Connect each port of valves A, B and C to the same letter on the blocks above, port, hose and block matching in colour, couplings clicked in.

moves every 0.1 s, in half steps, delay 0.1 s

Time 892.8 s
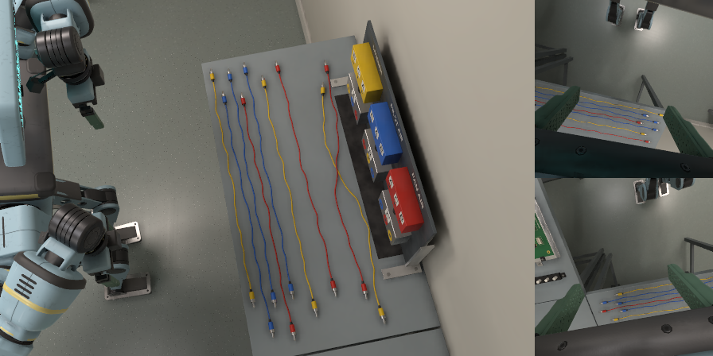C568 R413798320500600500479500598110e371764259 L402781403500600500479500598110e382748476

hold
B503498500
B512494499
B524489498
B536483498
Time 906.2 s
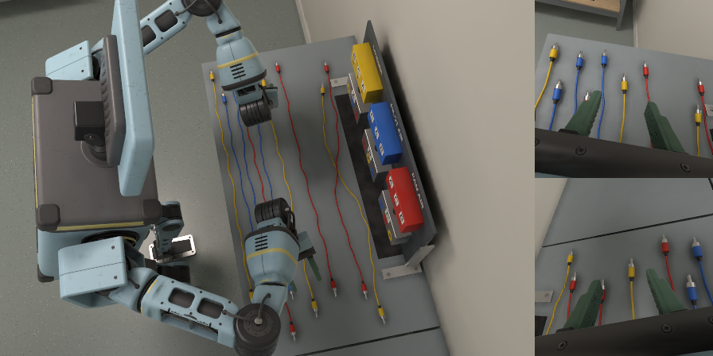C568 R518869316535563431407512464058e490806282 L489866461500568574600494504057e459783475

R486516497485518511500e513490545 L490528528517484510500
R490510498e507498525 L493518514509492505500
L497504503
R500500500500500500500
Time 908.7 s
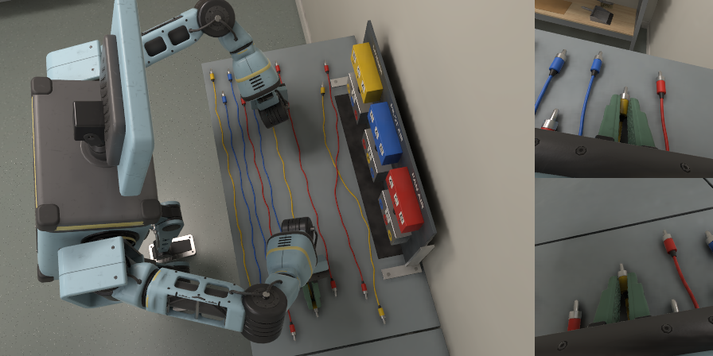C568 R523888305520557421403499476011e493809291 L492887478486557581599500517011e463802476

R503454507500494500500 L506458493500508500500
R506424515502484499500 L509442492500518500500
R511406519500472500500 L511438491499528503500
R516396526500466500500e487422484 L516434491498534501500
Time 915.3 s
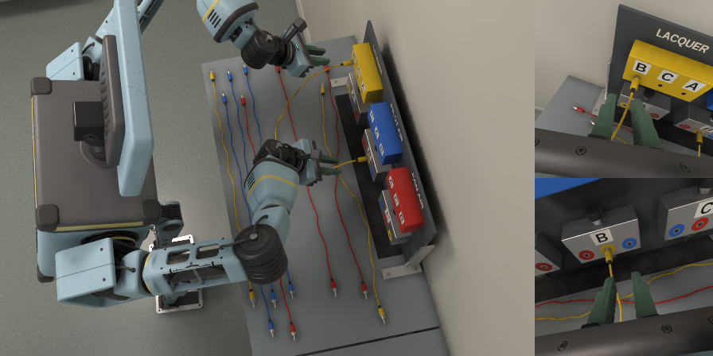C568 R540856391580559509512499401021e493788317 L533822457575559529536500407021e438771494

R494504435500538500500 L455530526500466500500e510512498
R495506433498538501500 L459540526501466502500e516508491
R498508434498538501500 L464548527501466502500
R500508435500538500500 L468550527502466499500
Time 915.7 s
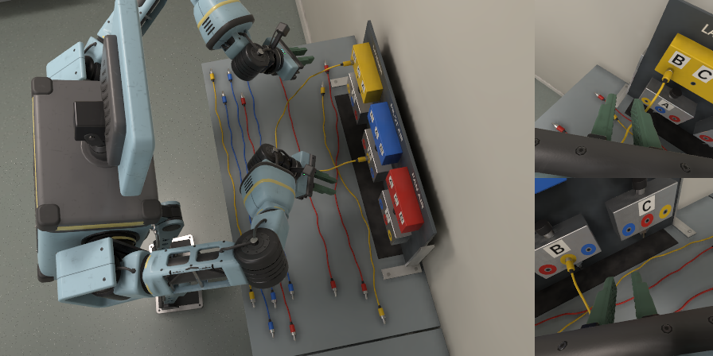C568 R538857376580559487485499401021e493788315 L523828462565559548559500419021e440774494

R500508435500538500500 L473550529502466499500
R500506435500538500500 L475550528500466500500
R500506435500538500500 L474552526501466502500
R500508435500538500500 L474552526501468502500
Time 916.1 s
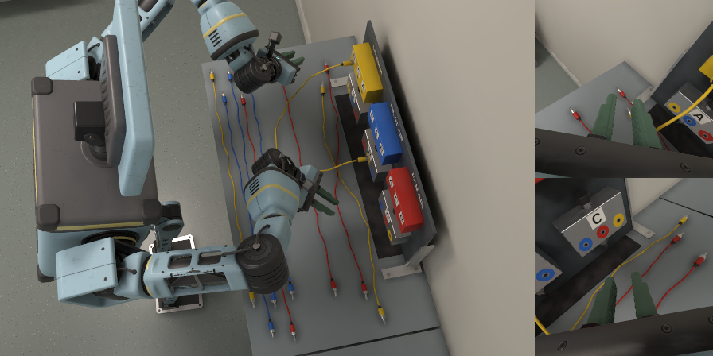C568 R537859362573559465458499409021e494790313 L516839468552558563577500436021e445779492

R498510435498538501500 L476552525500468500500
R497510438498538501500e502510490 L477554523500466500500e522528484
R499512437499536498500e502510488 L479556522500466500500
R499514437499536498500e502516484 L481554521502466499500
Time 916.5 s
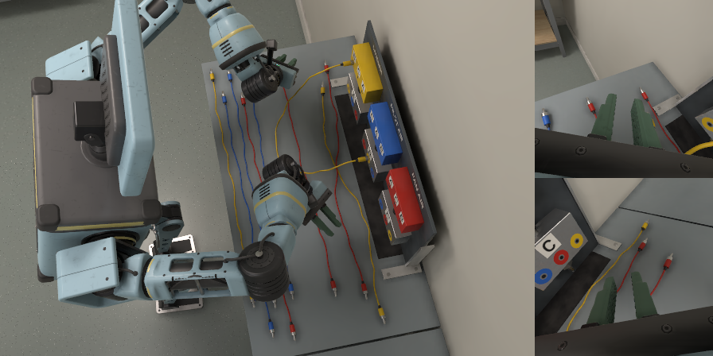C568 R537861348560559446434499425021e494793310 L511850473534558574591500458021e450785489

R498520440500538500500e503520486 L485554520502466499500e524532481
R498526444500538500500 L488558518500468500500e525532478
R496536456500536500500 L489558516500468500500e524538479
R497546467500536500500 L490558513500468500500e524546479
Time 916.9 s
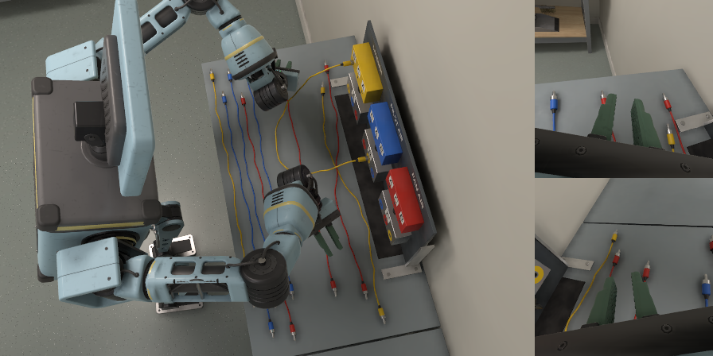C568 R537865335544558431416500446021e495797307 L508862478515558580598500481021e456792485

R496552480498538501500 L491558508500466500500e521544478
R494558487498536501500 L492558506500468500500
R495550493499532498500 L494548502500472500500
R495542498500526500500 L496540500500478500500
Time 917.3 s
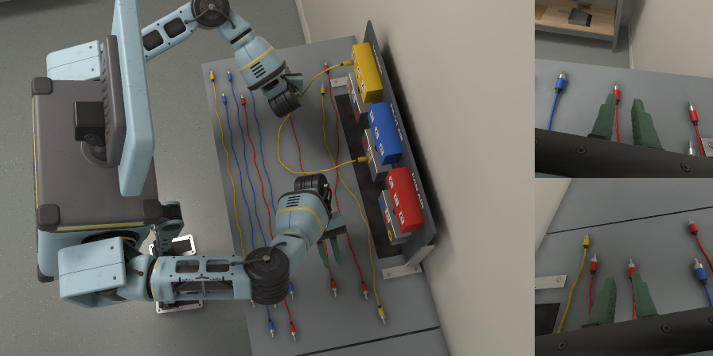C568 R536876330523557421404499471021e495807311 L506875480495557582600500506021e461802480

R496522502500514500500 L497522499500488500500
hold
R500500500 L500500500
hold
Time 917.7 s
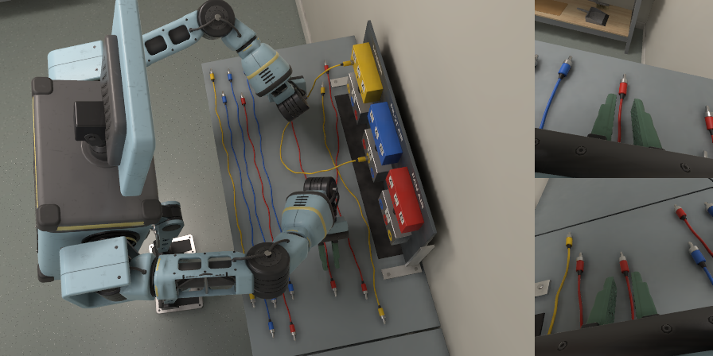C568 R535881329513557419401499483021e495813314 L505880480486557581599500517021e462807477

R500502496 L499502503
R505506481502500499500 L495506519
R506512463 L492514538
R507520456 L492520543
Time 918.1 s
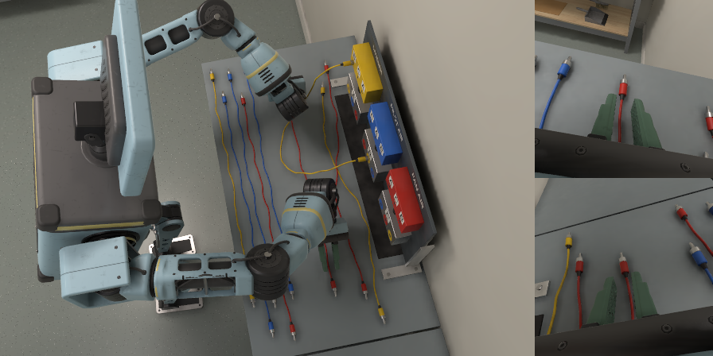C568 R535882328514557419401500483021e495813313 L505881481487557581599500516021e462807478

R507526460 L492526538
R504526470 L495524528
R503522481 L497520519
R502510490 L499512509
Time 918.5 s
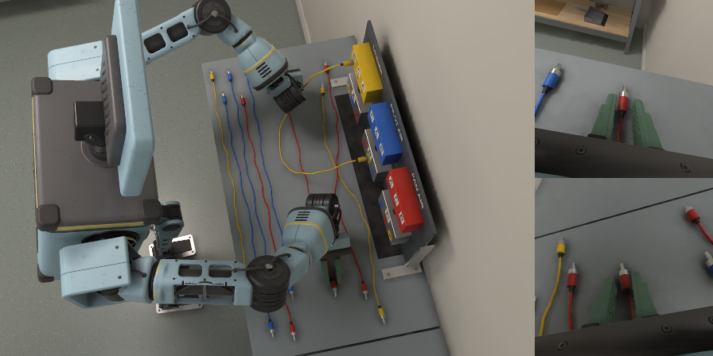C568 R537887319514558419401500483021e495815307 L503886489486557581599500517021e459810482

R501502497 L499504503
hold
R500500500500500500479 L500500500500500500479
hold
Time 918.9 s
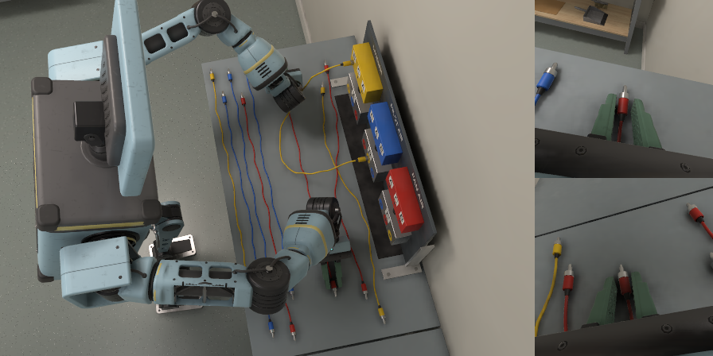C568 R537888318513558419401500483021e495816306 L503887491487557581599500516021e459811483

R500500500
hold
hold
hold
R500484504 L500478496500502500500
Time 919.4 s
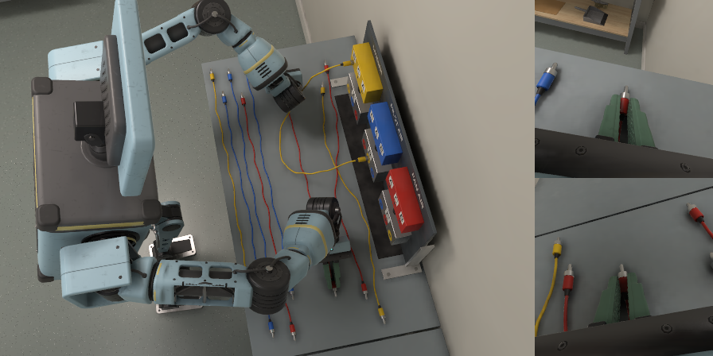C568 R537888318513558419401500483011e495816306 L503887491487557581599500516011e459811483

R499468507500496500500e503472497 L501450493500506500500
R501456508500486500500 L502420490500516500500e485438520
R503454507500478500500 L502402490500526500500e474424526
R506452508500474500500 L502390490500532500500e465420530
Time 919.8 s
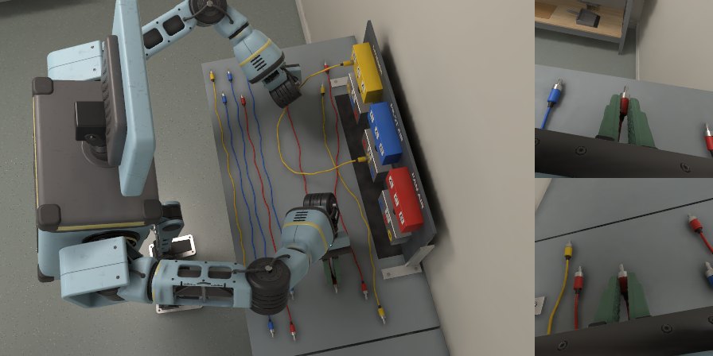C568 R537881320519558421403500476011e495811305 L503875489494557582600500508011e457804485

R506454508500470500500 L502390490498534501500e459426531
R506456508500470500500 L503390488498534501500e455428528
R508454508500470500500 L508390483500534500500
R507456510501470502500 L514394472500534500500
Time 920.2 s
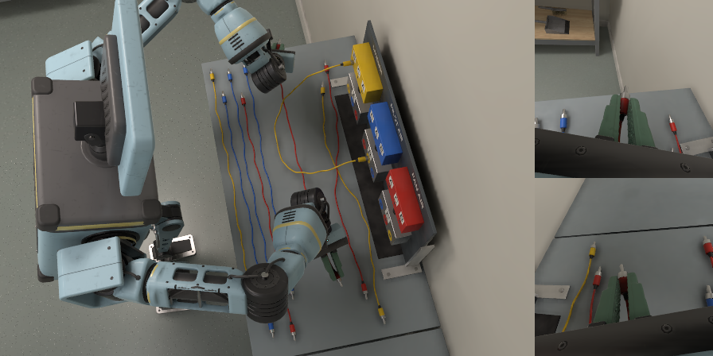C568 R538871322536558427410500456011e494801300 L504851486515558580598500482011e448787492

R508454509500470500500 L524398459500534500500
R508454509500470500500 L537410445500534500500
R509456511500470500500 L546426430500534500500e503456472
R509456511500470500500 L556442417500534500500e518462460
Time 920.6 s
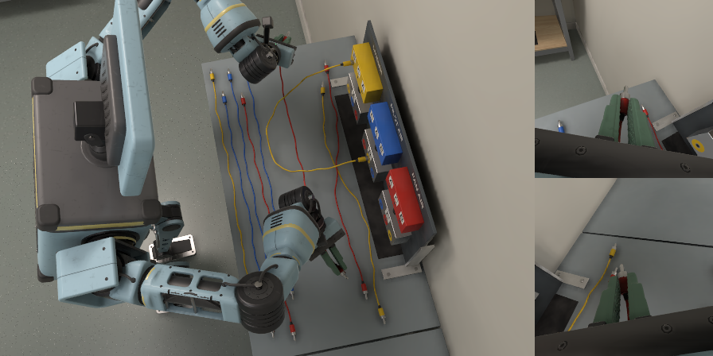C568 R540861324551558437423500437011e492793294 L510830476534558574591500458011e442776493

R510456513500470500500 L558458408500534500500
R510456513500470500500 L555470400500536500500
R511454515500470500500 L548478394500536500500
R511456515500470500500 L540484391500534500500e530486448
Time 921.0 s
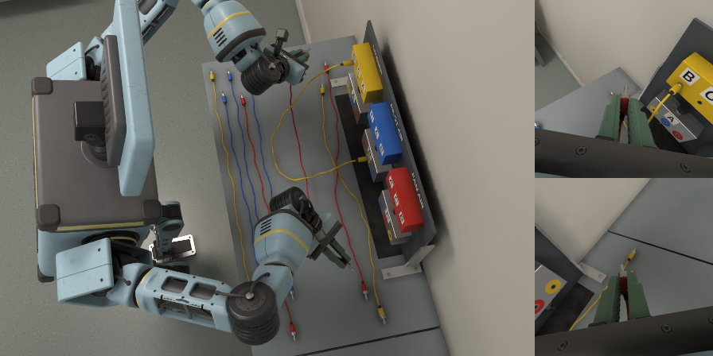C568 R542852327564558450439500421011e489786288 L522821456552559562577501436011e448770483

R512456517501470502500 L534492387498534501500e528488449
R512456517500470500500 L529496385498536501500e528498453
R512456519502470499500 L525506385499536498500e529502451
R512460519500470500500 L524518388499534498500e529506451
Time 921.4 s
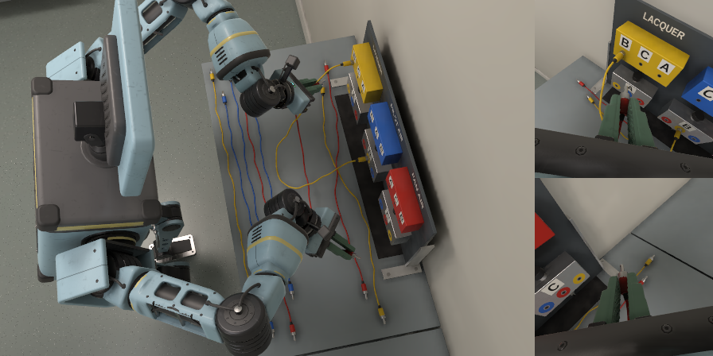C568 R545842330573559466458499409011e485780281 L529820431566559547557501418011e454768472

R513456520500470500500 L526530393498534501500
R515460520501470502500 L528560418498536501500
R517462523500470500500 L527584447500536500500
R522472530500470500500 L527602476500532500500
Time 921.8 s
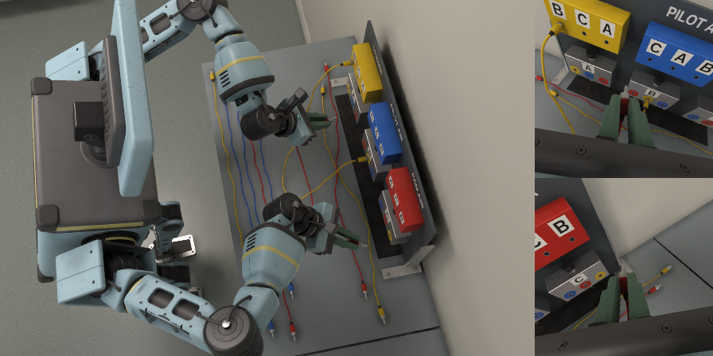C568 R548833334579559483480499402011e480777275 L534829411576559528534500406011e461772463

R525482533502470499500e492494491 L525608493498528501500e516560517
R530498530502470499500 L526610504498518501500e517564510
R533508527500470500500 L527606506e520564496
R539508520500472500500 L540588507500502500500e520558485
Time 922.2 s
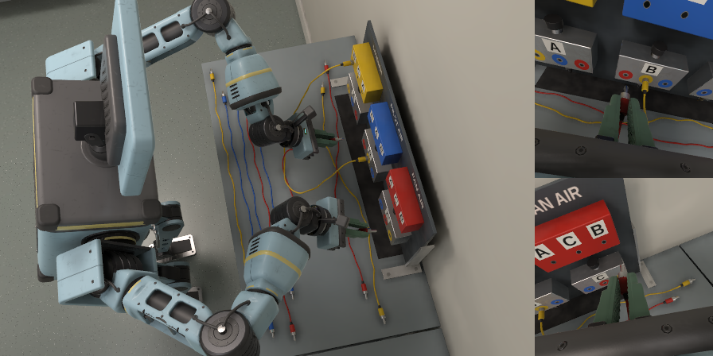C568 R554831341581559502502500400011e479776273 L540852409579560514518500402011e465785464

R541502515500474500500 L551564508e516550482
R535500511500484500500 L549534512e510532487
R527500508500494500500 L539514509e506516489
R515500504 L522502506e502504495
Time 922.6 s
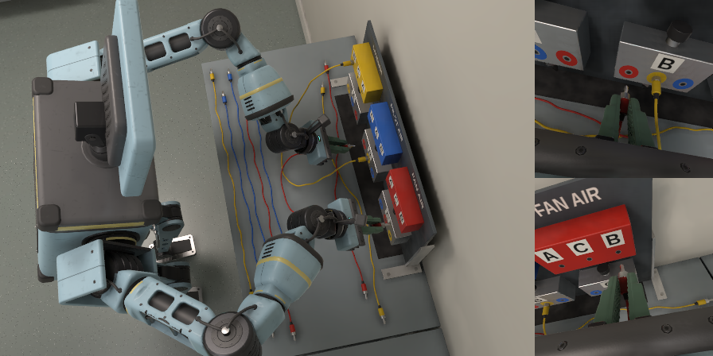C568 R562832344579560514517500402011e480778272 L550864411579560514518500402011e469796461

hold
hold
hold
hold
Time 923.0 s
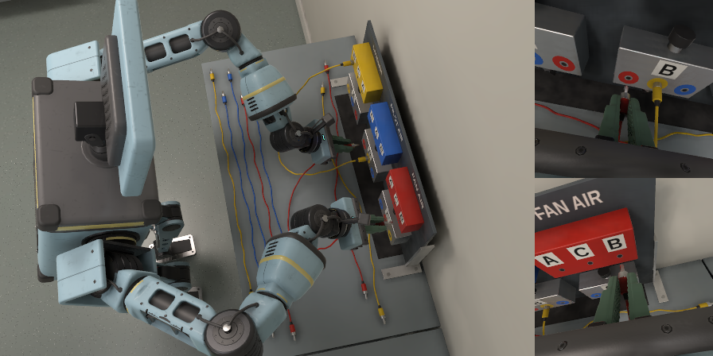C568 R563832345579560514518500402011e480779273 L552864411579560514517500402011e469796460

hold
hold
hold
hold
